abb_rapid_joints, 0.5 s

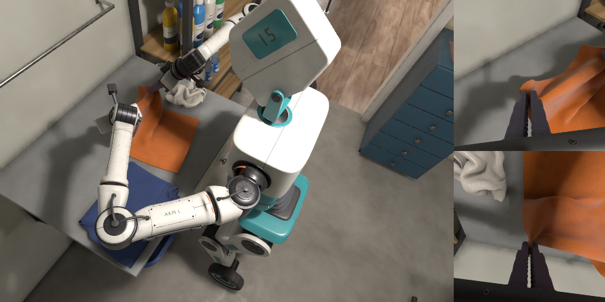R joints 106 30 -99 112 -116 76 81, 550 -74 321, 63 6 -78, -10 100 0, 6. L joints 97 51 -86 111 -105 65 -142, 565 143 334, 56 -29 -78, -46 -89 0, 6. Torso joints 333. Base. Camera 3 602 1201, 16 -53 -83, -88 -45 12
T_ROB_R: MoveAbsJ [106.5,30.4,-98.5,112.2,-115.7,76.1,81.2], vmax, fine, tool0;
T_ROB_R: g_MoveTo 5.7;
T_ROB_L: MoveAbsJ [97.0,50.8,-86.3,111.4,-105.4,64.7,-142.0], vmax, fine, tool0;
T_ROB_L: g_MoveTo 6.2;
Set_torso [333.3];
Set_base [0.0,0.0,0.0];

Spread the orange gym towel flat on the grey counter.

T_ROB_R: MoveAbsJ [102.5,26.9,-101.7,103.9,-119.0,72.5,81.5], vmax, fine, tool0;
T_ROB_R: g_MoveTo 7.2;
T_ROB_L: MoveAbsJ [92.3,46.9,-88.5,102.8,-108.2,59.1,-145.9], vmax, fine, tool0;
T_ROB_L: g_MoveTo 7.5;
